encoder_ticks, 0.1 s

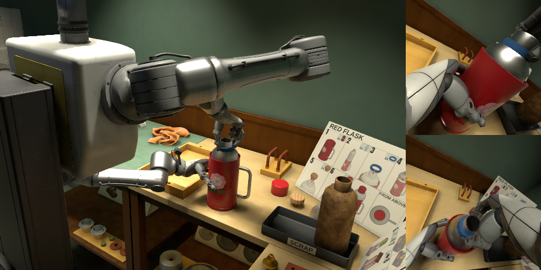R joints 89 45 -93 117 -129 79 -65, 549 -83 243, 2 6 -100, 97 -26 0, 52, tips 13 17 134, 26 86 135, 7 84 135, -11 47 60. L joints 6 14 -47 94 -19 -16 111, 549 -73 101, 19 -92 -34, -98 -20 0, 104, tips 9 11 132, 25 -111 134, 7 -111 136, -11 -109 132. Torso joints 850. Base. Camera -387 -760 752, 71 59 -38, 65 -76 3
3066,2563,986,3374,575,2946,1311,52,13,17,134,26,86,135,7,84,135,-11,47,60,2119,2202,1511,3115,1836,1863,3314,104,9,11,132,25,-111,134,7,-111,136,-11,-109,132,850,0,0,2048

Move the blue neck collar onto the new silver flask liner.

3066,2563,986,3373,577,2945,1310,37,15,46,126,24,69,133,7,71,131,-11,46,61,2119,2202,1511,3117,1835,1862,3314,91,8,-30,133,23,-73,136,5,-91,135,-11,-100,133,850,0,0,2048
